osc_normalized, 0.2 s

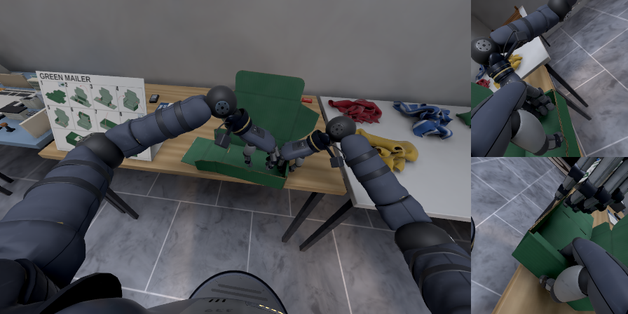R 520 -119 804, 1 1 -100, 2 100 1, 2, tips 19 42 122, 19 60 126, 4 58 125, -12 57 120, -27 56 109. L 457 -15 898, 0 -2 -100, -2 100 -2, 38, tips 15 -20 124, 21 -73 126, 4 -73 125, -13 -74 122, -28 -76 109. Base. Head 8 49. Camera 126 11 1301, 65 9 -75, 14 -99 0

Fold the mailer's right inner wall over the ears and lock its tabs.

[-0.006, 0.003, -0.047, 0.000, 0.000, 0.000, 1.00, -0.004, 0.002, -0.007, 0.000, 0.000, 0.000, 0.000, 0.000, 0.000, -0.001, -0.007, -0.001, 0.001, -0.008, 0.000, 0.000, 0.000, 0.000, 0.000, 0.000, 0.000, 0.22, 0.000, 0.000, 0.000, 0.000, 0.000, 0.000, 0.000, 0.000, 0.000, 0.000, 0.000, 0.000, 0.000, 0.000, 0.000, 0.000, 0.000, 0.000, 0.000, 0.000]
